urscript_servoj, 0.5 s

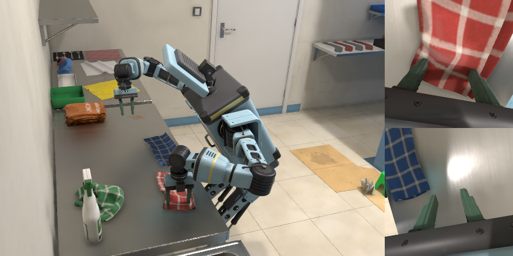R joints 143 43 -90 99 119 -85 -32, 497 -145 1058, -1 33 -94, 100 2 0, 40. L joints 113 86 -74 122 -86 97 -58, 390 424 916, 1 0 -100, -100 8 -1, 72. Torso joints 351. Base. Camera 737 1601 1887, -28 -84 -46, -95 30 3
servoj([2.4968, 0.7438, -1.5730, 1.7349, 2.0819, -1.4886, -0.5578]) # right
rq_move(162) # right
servoj([1.9760, 1.4988, -1.2937, 2.1369, -1.5082, 1.6922, -1.0104]) # left
rq_move(88) # left
set_torso([0.351])
set_base([0.000, 0.000, 0.0000])

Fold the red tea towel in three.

servoj([1.9647, 1.5663, -1.2875, 2.1912, -1.4912, 1.6799, -0.9419]) # left
set_base([0.000, 0.000, 0.0001])
